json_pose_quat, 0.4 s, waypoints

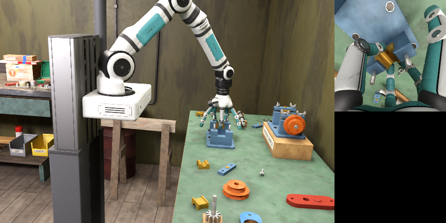R 492 302 61, 0 -2 -100, 0 100 -2, 33, tips 0 -27 147, 89 -29 145, 13 19 146, -14 19 146, -89 -29 145. Base. Camera 383 -1161 528, -10 96 -28, 99 11 4
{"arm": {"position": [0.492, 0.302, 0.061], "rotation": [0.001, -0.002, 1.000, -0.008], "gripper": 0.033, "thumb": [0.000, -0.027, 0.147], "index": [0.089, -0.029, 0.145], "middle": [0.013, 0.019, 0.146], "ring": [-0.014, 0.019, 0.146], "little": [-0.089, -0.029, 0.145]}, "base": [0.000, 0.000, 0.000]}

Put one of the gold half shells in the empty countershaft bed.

{"arm": {"position": [0.491, 0.302, 0.061], "gripper": 0.043, "thumb": [0.000, -0.032, 0.147], "index": [0.093, -0.030, 0.143], "middle": [0.018, 0.024, 0.146], "ring": [-0.018, 0.024, 0.146], "little": [-0.093, -0.030, 0.143]}}
